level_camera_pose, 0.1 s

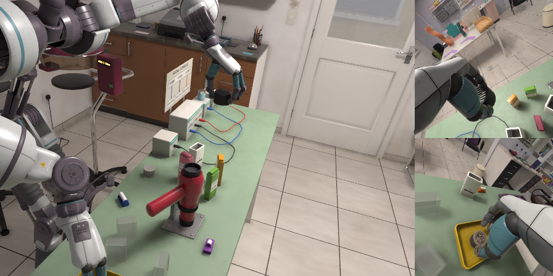R -190 681 508, 0 100 0, 49 0 -87, 51, tips 21 19 153, 30 91 154, 6 89 155. L 98 414 1067, 0 100 0, -95 0 32, 49, tips 23 -23 153, 30 -92 154, 6 -93 155. Camera 740, 5 48 88, 99 -11 0
R452670377500600500549500413051t500500500i500500500m500500500 L525603517500600500405500532049t500500500i500500500m500500500

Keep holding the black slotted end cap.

R452656377500600500549500413062t500497500i500507501m500509500 L524603517500600500405500532034t502470493i499519496m500510497
